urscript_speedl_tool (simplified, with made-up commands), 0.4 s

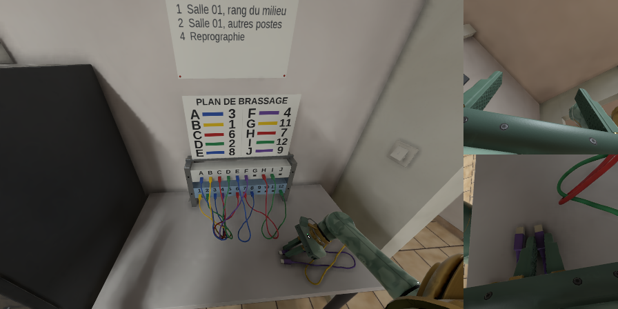R 216 629 308, -69 72 -5, -7 0 100, 13. L -390 165 -78, 13 -99 6, 78 6 -63, 110. Base. Head -25 32. Camera 1467, 0 53 85, 100 0 0

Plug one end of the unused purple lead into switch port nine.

right: speedl(in_tool([0.032, 0.001, -0.032, 0.00, 0.00, 0.00]), a=5)
right: rq_move(255)
left: speedl(in_tool([0.000, 0.000, 0.000, 0.00, 0.00, 0.00]), a=5)
left: rq_move(0)
set_base([0.000, 0.000, 0.000])
set_head([0.00, 0.00])
